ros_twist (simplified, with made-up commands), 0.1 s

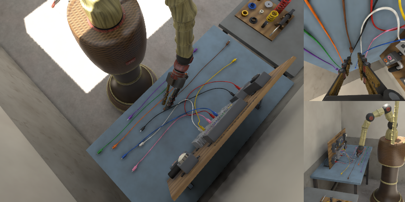R 485 49 60, 40 -64 -66, 92 22 33, 24. Base. Camera 679 -135 1046, -25 12 -96, 55 83 -4

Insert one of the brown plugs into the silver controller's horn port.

twist: {linear: {x: -0.004, y: -0.005, z: -0.002}, angular: {x: 0.00, y: 0.00, z: 0.00}}
gripper: {position: 0.024}
cmd_vel: {linear: {x: 0.000, y: 0.000}, angular: {z: 0.00}}
